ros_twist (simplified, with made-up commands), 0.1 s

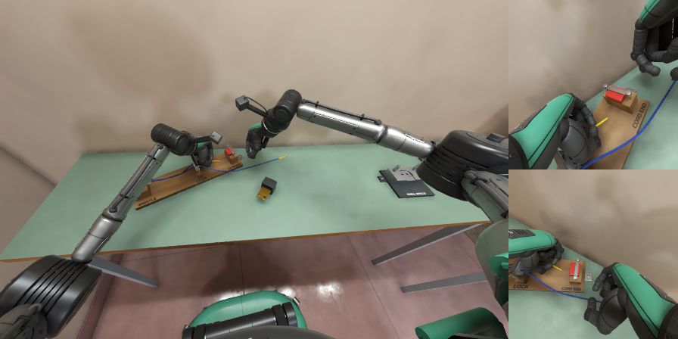R 551 -89 61, -24 35 -91, 97 0 -26, 5, tips 18 33 106, 18 61 108, 6 43 74, -10 40 66, -21 40 59. L 594 41 9, -3 -16 -99, -98 21 0, 0, tips 18 -37 107, 19 -52 108, 6 -43 70, -10 -40 62, -21 -40 56. Base. Head -11 40. Camera 152 -17 460, 64 -15 -76, -19 -98 3

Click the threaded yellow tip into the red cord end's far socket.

right_twist: {linear: {x: 0.000, y: 0.000, z: 0.000}, angular: {x: 0.00, y: 0.00, z: 0.00}}
right_gripper: {position: 0.005}
right_thumb: {thumb_x: 0.000, thumb_y: 0.000, thumb_z: 0.000}
right_index: {index_x: 0.000, index_y: 0.000, index_z: 0.000}
right_middle: {middle_x: 0.000, middle_y: 0.000, middle_z: 0.000}
right_ring: {ring_x: 0.000, ring_y: 0.000, ring_z: 0.000}
right_little: {little_x: 0.000, little_y: 0.000, little_z: 0.000}
left_twist: {linear: {x: 0.001, y: 0.000, z: 0.003}, angular: {x: 0.00, y: 0.00, z: 0.00}}
left_gripper: {position: 0.001}
left_thumb: {thumb_x: 0.000, thumb_y: 0.000, thumb_z: 0.000}
left_index: {index_x: 0.000, index_y: 0.000, index_z: 0.000}
left_middle: {middle_x: 0.000, middle_y: -0.001, middle_z: -0.017}
left_ring: {ring_x: 0.001, ring_y: -0.005, ring_z: -0.012}
left_little: {little_x: 0.000, little_y: 0.000, little_z: 0.000}
cmd_vel: {linear: {x: 0.000, y: 0.000}, angular: {z: 0.00}}
head: {pan: 0.00, tilt: 0.00}
